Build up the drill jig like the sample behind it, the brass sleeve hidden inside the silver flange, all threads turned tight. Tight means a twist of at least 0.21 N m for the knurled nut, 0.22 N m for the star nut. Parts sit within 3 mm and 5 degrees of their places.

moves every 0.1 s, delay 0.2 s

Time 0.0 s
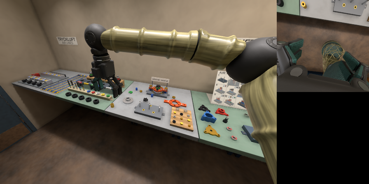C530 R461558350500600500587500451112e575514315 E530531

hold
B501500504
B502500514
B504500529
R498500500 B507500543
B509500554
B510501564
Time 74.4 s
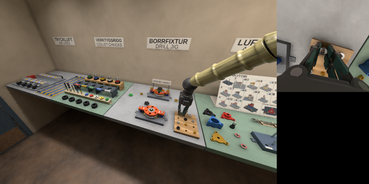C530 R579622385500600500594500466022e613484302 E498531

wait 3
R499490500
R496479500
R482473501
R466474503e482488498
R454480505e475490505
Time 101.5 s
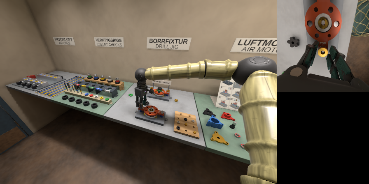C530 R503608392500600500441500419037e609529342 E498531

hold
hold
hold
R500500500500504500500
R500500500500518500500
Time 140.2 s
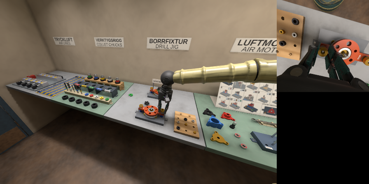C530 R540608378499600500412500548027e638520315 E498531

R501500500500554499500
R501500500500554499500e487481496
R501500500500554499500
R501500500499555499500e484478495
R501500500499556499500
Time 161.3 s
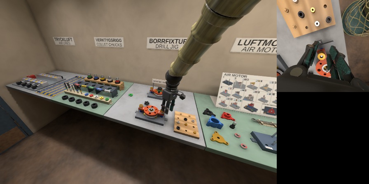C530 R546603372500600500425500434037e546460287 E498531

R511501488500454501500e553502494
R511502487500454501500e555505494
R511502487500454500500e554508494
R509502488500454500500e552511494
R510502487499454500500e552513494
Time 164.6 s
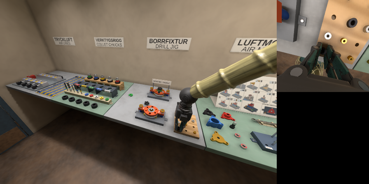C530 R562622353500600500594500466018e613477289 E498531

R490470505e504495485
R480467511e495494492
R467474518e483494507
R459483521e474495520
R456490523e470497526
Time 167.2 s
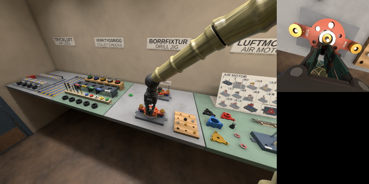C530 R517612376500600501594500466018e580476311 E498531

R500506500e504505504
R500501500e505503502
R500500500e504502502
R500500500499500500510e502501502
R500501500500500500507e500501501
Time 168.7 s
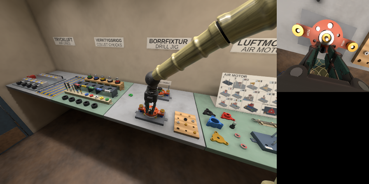C530 R518608376500600500594500466025e582475308 E498531

R500500500500500500475
hold
hold
hold
hold
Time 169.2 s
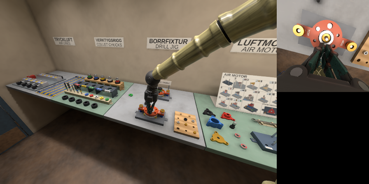C530 R518607376500600500594500466000e583475308 E498531

hold
R500502500
R500506500
R500510500
R500511500
R499511500e498505506
R499515500e497506508
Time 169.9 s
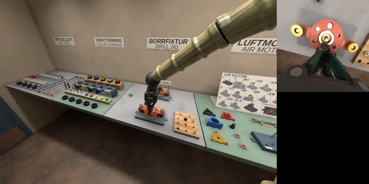C530 R518610376500600500594500466000e582476309 E498531

R500516500e497506508
R500515500
hold
R499515501
R500515501
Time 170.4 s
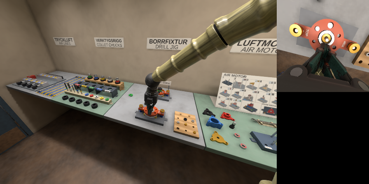C530 R518610377500600501594500466000e582476310 E498531

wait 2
R500508501
R500502501
R500500501
R500499500
R501491500
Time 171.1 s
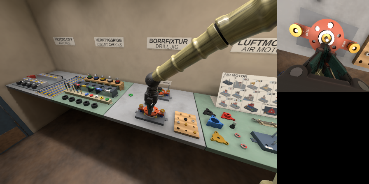C530 R518610376500600500594500466000e582476309 E498531

R506482500
R523481498e524496484
R541488496e536499481
R551495496e539502480
R552499495500500500534e538504481
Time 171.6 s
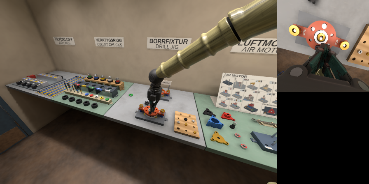C530 R525604376500600500594500466000e587475305 E498531

R551500495500500499500e537505481
R552501495e536506480
R553502495e535508479
R553502495e534508478
R552502496e532509479
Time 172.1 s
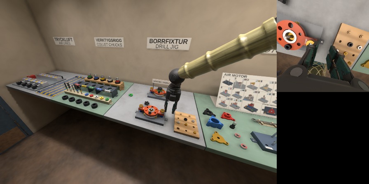C530 R553604373500600500594501466034e608477294 E498531

R551505496e529510481
R543518497e523512491
R532529498
R516531499
R504524499
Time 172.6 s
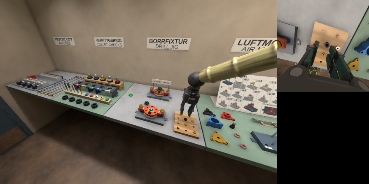C530 R579609372499600500594501466034e626483284 E498531

R499512499
R499503499
hold
R500500500
R499501501
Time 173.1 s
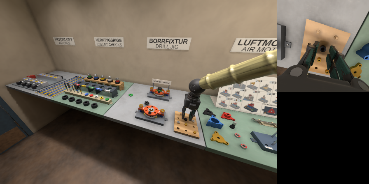C530 R581618371500600500594500466034e626485288 E498531

R500507500
R500513500500500500492e503506508
R500512500e503506507
R500506500e501503504
R500501499e500500500
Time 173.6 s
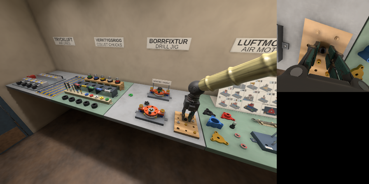C530 R582621371500600500594500466026e626487290 E498531

hold
hold
R499500500500500500484
R499500500
hold
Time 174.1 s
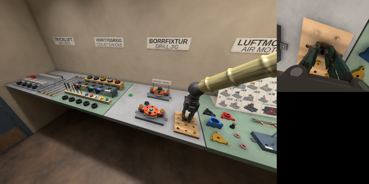C530 R582622371500600500594500466026e626487291 E498531

hold
hold
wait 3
R500489500
R499477500
R494465502e500491484
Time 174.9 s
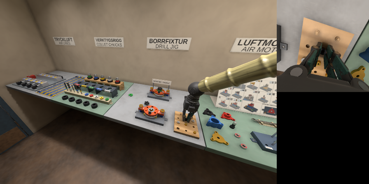C530 R582622371500600500594500466018e626487291 E498531

R486460505e495490487
R472468512e484490502
R459481517e474491519
R452493520e468493528
R451497521e467496530
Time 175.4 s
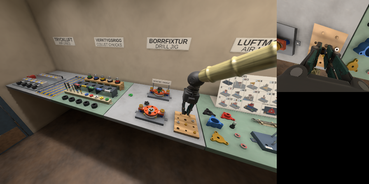C530 R575606374500600501594500466018e623482286 E498531

R451498520e467498529
R451498521e467499528
R450498520e466500527
R451498520e466502526
R452500520
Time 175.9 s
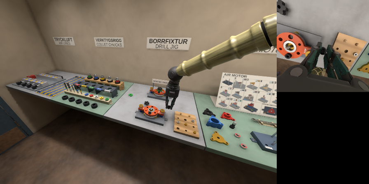C530 R550603384501600500594499466018e605480301 E498531

R455503519
R468508514
R483512507
R494509502
hold
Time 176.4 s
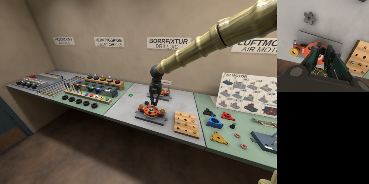C530 R526604394501600500594499466018e587481314 E498531

hold
R500499500
hold
R500504500
R499508499e502504505
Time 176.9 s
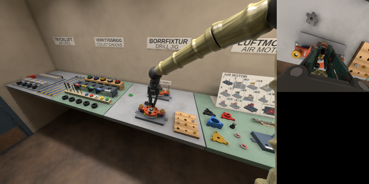C530 R525607394500600500594500466018e585482316 E498531

R499511499e501505506
R500513499
R500515500
R500516500
R500514500
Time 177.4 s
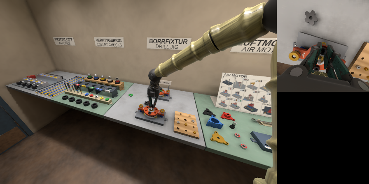C530 R524610394500600500594500466018e585483318 E498531

hold
hold
R500506500
R500501500
R500500500
R500500500500500500510
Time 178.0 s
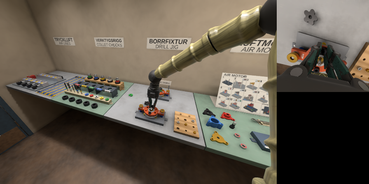C530 R524612395500600500594500466018e585484319 E498531

R500500500500500500507
hold
hold
R499500500
R500496500
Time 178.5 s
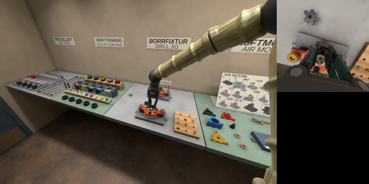C530 R524612394500600500594500466025e585484318 E498531

R500491500
R500488500
R500489500
R500494500
R500498500
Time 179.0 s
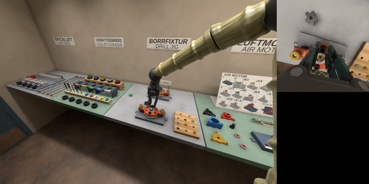C530 R525608394500600500594500466025e585482316 E498531

hold
R500500500500500500475
hold
hold
hold
hold
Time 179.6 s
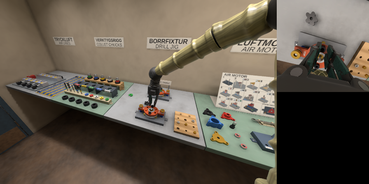C530 R525607394500600500594500466011e585482316 E498531

hold
R499502500
R499506500e501503504
R500510500e501505505
R500511499e499504505
R500511499e498504505
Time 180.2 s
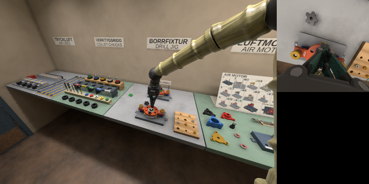C530 R525608394500600500594500466000e585483317 E498531

R499512499e497504506
R499514499e497505506
Re498505506
R500515499
R499515499
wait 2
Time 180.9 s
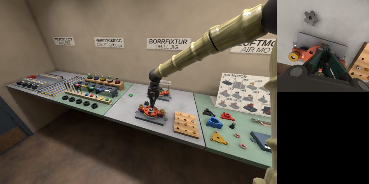C530 R525611395500600501594500466000e585484318 E498531

R500508499
R500502499
R499501499
R499499499
R501491498
R505482496
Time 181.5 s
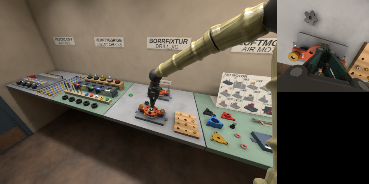C530 R525610394500600500594500466000e585483317 E498531

R519481486e520491479
R533486476e531490472
R542493470e536491468
R543497468500500500531e535493467
R543500467e534496467
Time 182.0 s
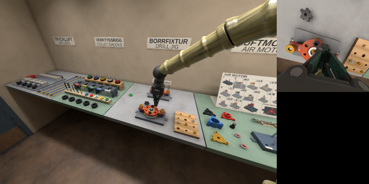C530 R532603389500600500594500466000e593479309 E498531

R543500468e534497466
R543502468e533499467
R541507469e530501469
R533520475e520505484
R523533483e510507501
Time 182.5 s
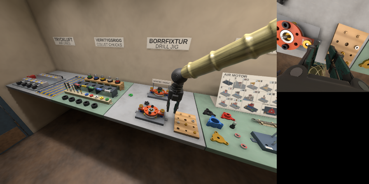C530 R556603372499600501594501466031e612477290 E498531

R512534492e501507512
R503525497e496505514
R500513499e496503510
Re498501504
hold
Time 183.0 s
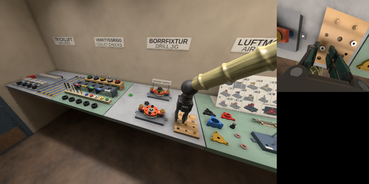C530 R566617364499600500594501466031e618480289 E498531

hold
R499507501
R499513501500500500491
R499512501
R499505500
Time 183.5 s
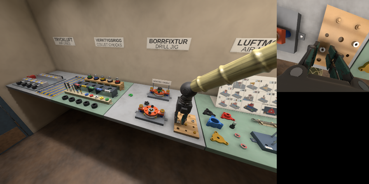C530 R566620364500600500594500466031e617481291 E498531

hold
R500500499
R500501500500500500486
hold
hold
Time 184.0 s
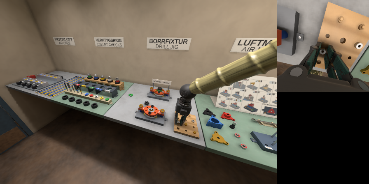C530 R566622364500600500594500466019e616481294 E498531

hold
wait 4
R500490500
R499479500e505496487
R494467502500499500500e505494482
R487461504500496499500e501493484
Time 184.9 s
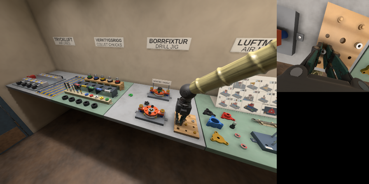C530 R566621364500600500594500466015e616481292 E498531

R474464509500490499500
R463473513500484500500
R456482516499479500500e489504521
R455486517499477501500
R454487517500477501500
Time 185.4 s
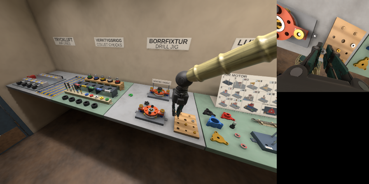C530 R556604368501600500598500480015e615478289 E498531

R454490516500479501500
R458503514500484501500e480507529
R467517512500490501500e481510529
R482523507e486509522
R494521502501499501500e494506513
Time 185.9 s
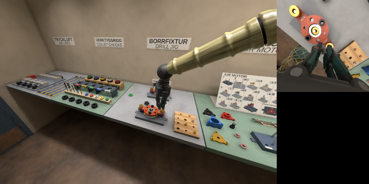C530 R532599376501600499598499518015e605481303 E498531

R500512499e499503505
Re500501501
R500500500
hold
R500500500
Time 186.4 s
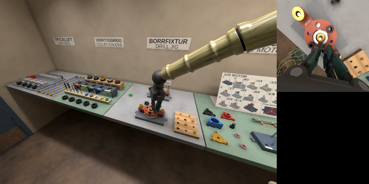C530 R527607378499600500598500522015e601483309 E498531

R500504500
R499508500
R499511499
R499513499
R500514500e497505508
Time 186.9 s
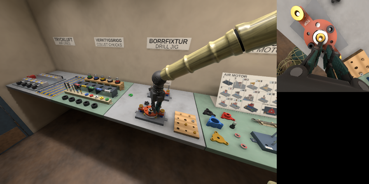C530 R527609378500600500598500522015e600484310 E498531

R500515500e498506508
R500515500e498506507
Re498505506
hold
R500511500499500499500
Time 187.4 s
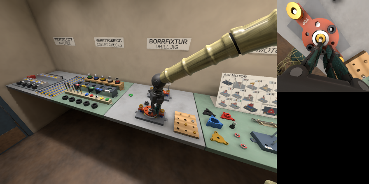C530 R527612378499600501598500522015e600485312 E498531

R500510500
R500506500
R500501500
R500500500
R500500500500500499510
R500500500500500499506
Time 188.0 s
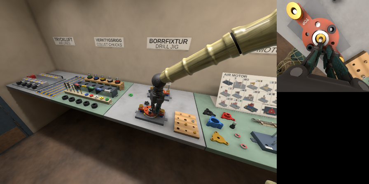C530 R527612378500600500598500522015e600485312 E498531

hold
hold
R500499500
R500490500
R502479499500501500500e509496489
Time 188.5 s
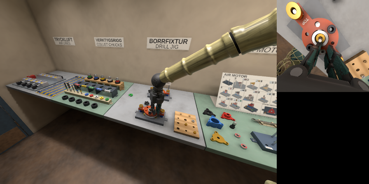C530 R527612378500600500598500522021e599484312 E498531

R515474497500503500500
R532477494500505500500
R545489492500509500500
R551501491500512500510e532502474
R553508492500514500500e531505476
